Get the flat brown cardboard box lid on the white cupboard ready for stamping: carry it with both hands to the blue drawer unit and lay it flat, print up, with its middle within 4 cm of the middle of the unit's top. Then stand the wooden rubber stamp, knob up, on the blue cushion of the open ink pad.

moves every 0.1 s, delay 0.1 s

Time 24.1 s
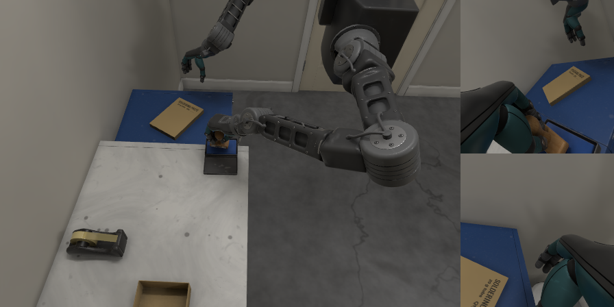C552 R466710511491599489421500562071t515503624i521590625m504590625r487591622e527651584 L493702422484598511582519446008t515466624i520442625m504445624r487447622e578624344

hold
L500502500
L500504500
L500504500
L500503500
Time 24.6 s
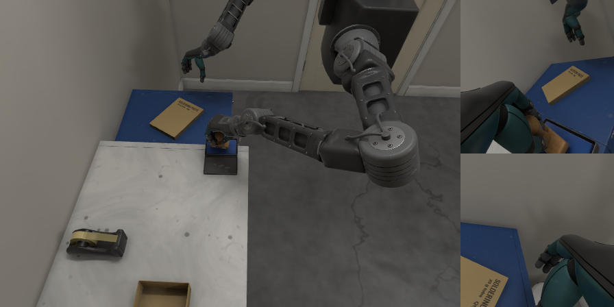C552 R466710511491599489421500562071t515503624i521590625m504590625r487591622e527651584 L493703423484598511582519445008t515466624i520442625m504445624r487447622e578625344

L500502500
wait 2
Lt501495499i500504499
Lt500501500i500501500m500501500
Lt500502500i500498500m500498500r500498500
Lt500504500i500496500m500495500r500495500
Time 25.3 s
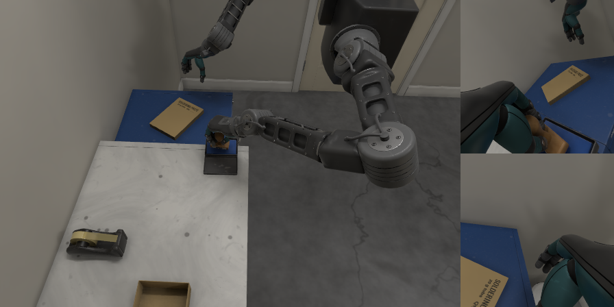C552 R466710511490599489421500562071t515503624i521590625m504590625r487591622e527651584 L493704423484598511582519445009t515467624i521441626m504444624r487447622e577625344

Lt500510500i500489499m500487500r500483500
Lt500512500i500486500m500485501r500486500
Lt500508500i500490500
Li500496500r500493500
hold
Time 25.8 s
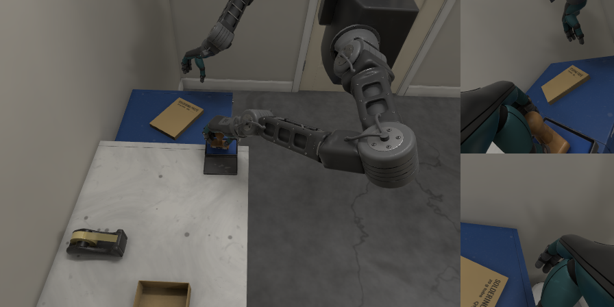C552 R466710511491599489421500562071t515503624i521590625m504590625r487591622e527651584 L493704423484598511582519445035t515478624i521428626m504429625r487432622e577625344

hold
L500497500t500510500i500490500m500489500r500488500
L500493500t500514500i500486500m500486500r500486500
L500485500r500487499
L500477500e507489501
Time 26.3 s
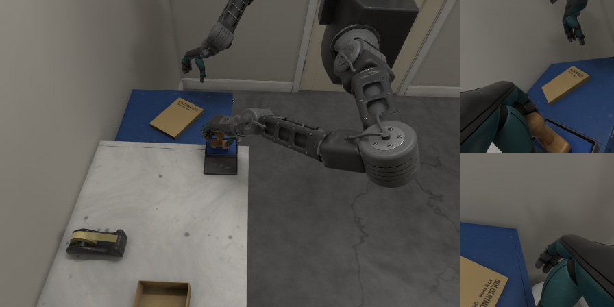C552 R466710511491599489421500562071t515503624i521590625m504590625r487591622e527651584 L493703423484598511582519446051t515486624i521420625m504419625r487419622e578624344

L499467499e510486502
L500459500
L503456498
L508457494
L512465492
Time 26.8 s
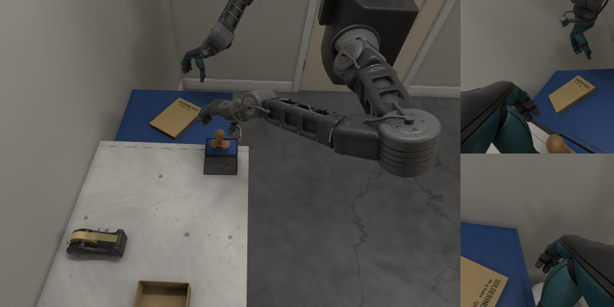C552 R466710511490599488421500562071t515503624i521590625m504590625r487591622e527651584 L493685422484598510582519446064t515493624i521414625m504414625r487413621e584615345

L511474492
L507485495
hold
hold
hold
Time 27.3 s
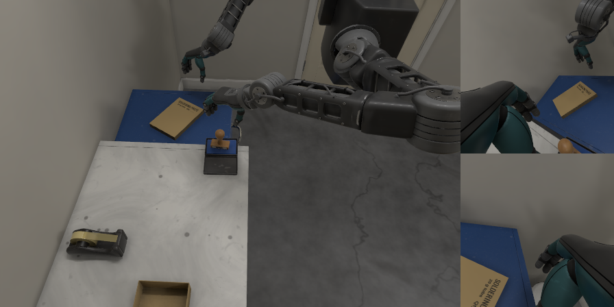C552 R466710511491599488421500562071t515503624i521590625m504590625r487591622e527651584 L498673419484598510582519445064t515493624i521414625m504414625r487413621e594605348

hold
hold
hold
hold
hold
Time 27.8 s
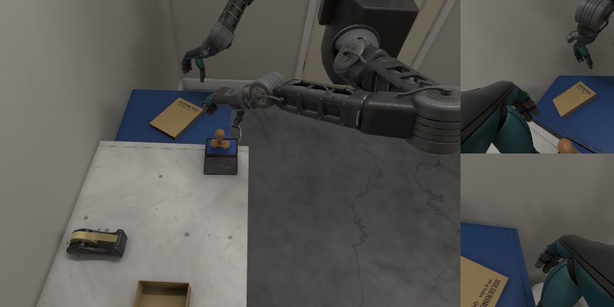C552 R466710511490599489421500562071t515503624i521590625m504590625r487591622e527651584 L498673419484598511582519445064t515493624i521414625m504414625r487413621e594605348

hold
hold
hold
hold
hold
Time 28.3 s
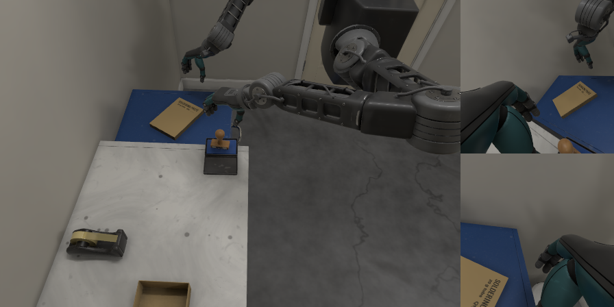C552 R466710511491599489421500562071t515503624i521590625m504590625r487591622e527651584 L498673419484598511582519446064t515493624i521414625m504414625r487413621e594605348

done
